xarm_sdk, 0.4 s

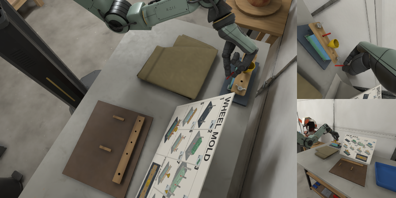R 496 -620 149, -41 -38 -83, 60 -80 7, 0, tips 20 46 149, 22 67 150, 8 53 78, -13 50 69. Base. Camera 120 -783 714, 13 39 -91, 85 -52 -10
arm.set_servo_cartesian([496.3, -619.8, 149.2, 175.4, 33.5, 34.5])
arm.set_gripper_position(0)
arm.move_thumb(19.6, 46.5, 148.7)
arm.move_index(21.8, 67.0, 149.9)
arm.move_middle(8.2, 53.4, 77.9)
arm.move_ring(-13.4, 50.4, 69.1)
base.move(0.0, 0.0, 0.0)

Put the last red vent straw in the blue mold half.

arm.set_servo_cartesian([542.3, -648.7, 138.8, 176.1, 32.9, 30.4])
arm.move_thumb(20.2, 52.3, 146.7)
arm.move_index(22.5, 61.0, 148.0)
arm.move_middle(8.2, 53.2, 78.1)
arm.move_ring(-13.3, 50.1, 69.7)
